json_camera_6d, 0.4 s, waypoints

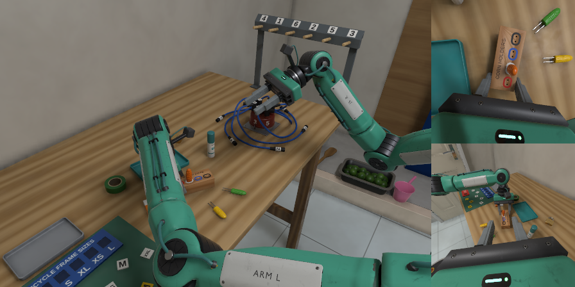R 106 -106 863, -83 56 -3, -43 -60 67, 40. L -108 120 919, 25 72 65, 41 53 -75, 49. Camera 648, 0 -82 -57
{"right": {"position": [0.106, -0.106, 0.863], "rotation": [-0.356, -0.566, -0.744, -0.435, -0.604, 0.668], "gripper": 0.040}, "left": {"position": [-0.108, 0.120, 0.919], "rotation": [0.879, -0.450, 0.159, 0.405, 0.527, -0.747], "gripper": 0.049}}

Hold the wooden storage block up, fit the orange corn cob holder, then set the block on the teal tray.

{"right": {"position": [0.007, -0.085, 0.818], "rotation": [-0.418, -0.430, -0.800, -0.657, -0.466, 0.593], "gripper": 0.040}, "left": {"position": [-0.101, 0.050, 0.853], "rotation": [0.752, -0.642, 0.145, 0.555, 0.499, -0.666], "gripper": 0.040}}
